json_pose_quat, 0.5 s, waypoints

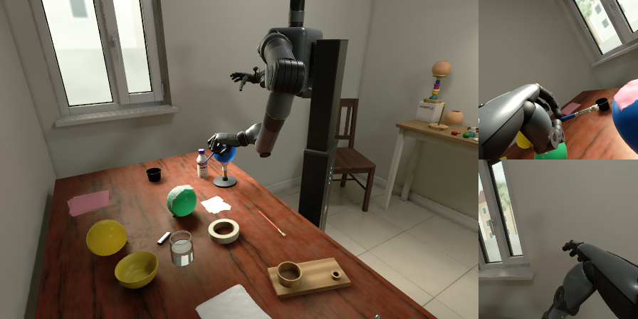R 533 -318 402, 67 48 -56, 72 -61 34, 96, tips 17 -36 107, 32 130 106, 6 131 107, -20 131 104. L 259 342 220, 57 13 -81, -68 -48 -55, 0, tips 17 -37 107, 24 -52 109, 6 -45 63, -14 -43 56. Base. Camera -357 1213 648, 45 -80 -40, -87 -49 -1
{"right": {"position": [0.533, -0.318, 0.402], "rotation": [0.044, -0.767, -0.439, -0.465], "gripper": 0.096, "thumb": [0.017, -0.036, 0.107], "index": [0.032, 0.130, 0.106], "middle": [0.006, 0.131, 0.107], "ring": [-0.020, 0.131, 0.104]}, "left": {"position": [0.259, 0.342, 0.220], "rotation": [0.206, -0.829, 0.467, -0.227], "gripper": 0.000, "thumb": [0.017, -0.037, 0.107], "index": [0.024, -0.052, 0.109], "middle": [0.006, -0.045, 0.063], "ring": [-0.014, -0.043, 0.056]}, "base": [0.000, 0.000, 0.000]}

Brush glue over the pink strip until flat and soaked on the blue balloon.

{"right": {"thumb": [0.016, -0.037, 0.105], "index": [0.032, 0.129, 0.107]}, "left": {"position": [0.355, 0.372, 0.235], "rotation": [0.275, -0.765, 0.563, -0.147], "thumb": [0.018, -0.040, 0.106], "index": [0.023, -0.048, 0.106], "ring": [-0.014, -0.043, 0.057]}}
